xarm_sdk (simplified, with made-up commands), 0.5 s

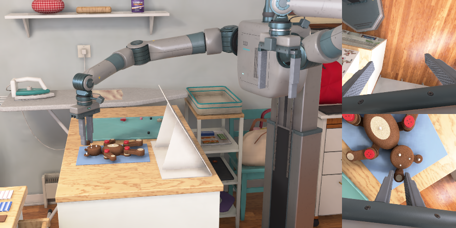R 765 -307 52, 0 0 -100, 91 41 0, 26. L 407 456 398, 0 0 -100, 0 100 0, 128. Base. Camera 1360 1517 736, -46 -84 -29, -87 48 -1
right.set_servo_cartesian([765.1, -307.5, 52.3, 179.9, 0.2, 113.9])
right.set_gripper_position(171)
left.set_servo_cartesian([406.8, 456.1, 397.9, -179.9, -0.1, -180.0])
left.set_gripper_position(850)
base.move(0.0, 0.0, 0.0)

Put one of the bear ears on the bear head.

right.set_servo_cartesian([765.1, -307.2, 36.0, 179.8, 0.2, 113.9])
right.set_gripper_position(169)
left.set_servo_cartesian([406.7, 456.2, 397.9, -180.0, -0.1, -180.0])
base.move(0.0, 0.1, 0.0)
